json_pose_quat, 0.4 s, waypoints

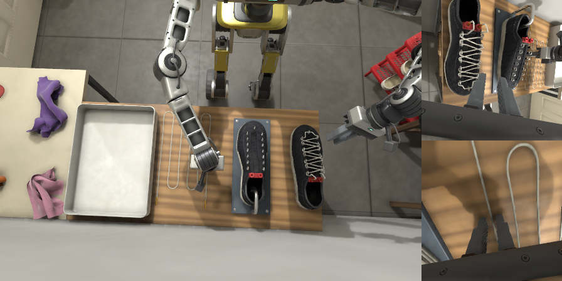R 598 -153 862, 0 0 -100, 0 -100 0, 16. L 518 223 1075, 30 -50 -81, -17 -87 47, 20. Base. Camera 687 -129 1866, -18 -2 -98, -5 100 -1
{"right": {"position": [0.598, -0.153, 0.862], "rotation": [0.000, -1.000, 0.000, 0.000], "gripper": 0.016}, "left": {"position": [0.518, 0.223, 1.075], "rotation": [0.255, 0.951, -0.044, 0.167], "gripper": 0.020}, "base": [0.000, 0.000, 0.000]}

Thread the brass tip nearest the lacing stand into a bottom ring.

{"right": {"position": [0.588, -0.150, 0.871], "gripper": 0.000}, "left": {"position": [0.519, 0.223, 1.075]}}
